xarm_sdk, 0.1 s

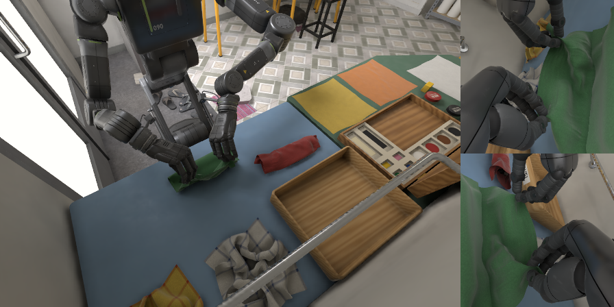R 574 -195 84, 47 0 -88, 51 82 27, 0, tips 16 43 122, 21 56 125, 4 55 124, -12 52 121, -27 54 109. L 576 -59 83, 47 0 -89, -51 82 -27, 0, tips 16 -43 121, 21 -55 124, 4 -56 124, -13 -54 121, -28 -56 109. Base. Camera 926 -244 663, -50 28 -82, 52 85 -2
right.set_servo_cartesian([573.6, -195.3, 83.9, 163.1, 22.5, 141.5])
right.set_gripper_position(0)
right.move_thumb(15.6, 42.9, 122.2)
right.move_index(20.9, 56.1, 125.1)
right.move_middle(4.1, 55.2, 124.1)
right.move_ring(-12.2, 52.4, 121.4)
right.move_little(-27.2, 53.9, 109.3)
left.set_servo_cartesian([575.9, -59.2, 83.3, -163.1, 22.3, -141.4])
left.set_gripper_position(0)
left.move_thumb(16.0, -43.3, 121.4)
left.move_index(21.1, -55.5, 123.9)
left.move_middle(4.1, -55.7, 123.5)
left.move_ring(-12.9, -53.8, 121.1)
left.move_little(-27.8, -55.9, 109.0)
base.move(0.0, 0.0, 0.0)

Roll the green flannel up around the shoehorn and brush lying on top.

right.set_servo_cartesian([565.0, -195.3, 83.9, 162.0, 23.9, 141.1])
right.move_thumb(16.7, 50.9, 119.2)
right.move_index(20.9, 50.3, 122.7)
right.move_middle(4.3, 54.3, 124.0)
right.move_ring(-12.2, 52.3, 121.4)
right.move_little(-27.3, 54.5, 109.3)
left.set_servo_cartesian([567.8, -59.3, 83.5, -162.0, 23.9, -140.9])
left.move_thumb(16.5, -48.0, 119.6)
left.move_index(20.8, -51.6, 122.4)
left.move_middle(4.1, -56.3, 123.7)
left.move_ring(-12.9, -54.2, 121.1)
left.move_little(-27.7, -56.3, 109.0)
base.move(0.1, 0.0, 0.0)
